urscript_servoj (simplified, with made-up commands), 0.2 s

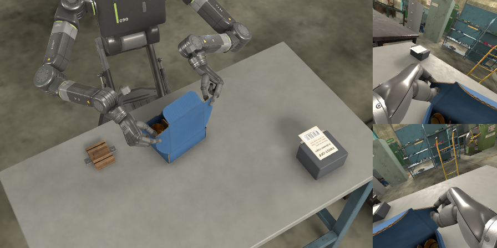R joints 71 32 -54 80 58 -45 77, 681 -83 190, 24 80 -55, 96 -27 2, 0, tips 15 40 122, 17 53 124, 7 45 63, -10 42 56, -22 42 51. L joints 60 31 -50 115 8 -94 127, 589 141 188, 72 -43 -55, -52 -86 -1, 0, tips 14 -41 124, 17 -52 125, 6 -45 63, -10 -43 56, -22 -42 51. Torso joints 289. Base. Camera 1638 -290 1634, -55 18 -81, 33 95 -1
right: servoj([1.2434, 0.5570, -0.9450, 1.4016, 1.0111, -0.7928, 1.3398])
right: rq_move(255)
right: set_thumb([0.015, 0.040, 0.122])
right: set_index([0.017, 0.053, 0.124])
right: set_middle([0.007, 0.045, 0.063])
right: set_ring([-0.010, 0.042, 0.056])
right: set_little([-0.022, 0.042, 0.051])
left: servoj([1.0481, 0.5483, -0.8740, 2.0034, 0.1474, -1.6430, 2.2242])
left: rq_move(255)
left: set_thumb([0.014, -0.041, 0.124])
left: set_index([0.017, -0.052, 0.125])
left: set_middle([0.006, -0.045, 0.063])
left: set_ring([-0.010, -0.043, 0.056])
left: set_little([-0.022, -0.042, 0.051])
set_torso([0.289])
set_base([0.000, 0.000, 0.0000])

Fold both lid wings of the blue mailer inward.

right: servoj([1.2072, 0.5526, -0.9394, 1.5334, 0.6998, -0.9104, 1.6787])
right: set_thumb([0.019, 0.064, 0.111])
right: set_index([0.022, 0.029, 0.111])
left: servoj([1.0733, 0.4423, -0.9191, 1.9674, 0.0169, -1.8416, 2.3025])
left: set_thumb([0.020, -0.071, 0.109])
left: set_index([0.023, -0.022, 0.109])
left: set_middle([0.006, -0.045, 0.062])
set_base([0.000, 0.000, 0.0002])
